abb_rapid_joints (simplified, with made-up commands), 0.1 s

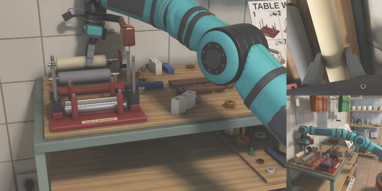R joints -17 53 31 10 91 114, 1068 351 830, 2 19 -98, 99 -10 0, 39. Camera -106 592 1149, 88 -32 -35, -35 -94 -1
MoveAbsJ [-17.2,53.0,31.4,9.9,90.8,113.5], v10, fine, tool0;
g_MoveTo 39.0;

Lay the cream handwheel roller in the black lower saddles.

MoveAbsJ [-18.1,45.6,40.9,9.8,88.6,114.1], v400, fine, tool0;
g_MoveTo 33.0;
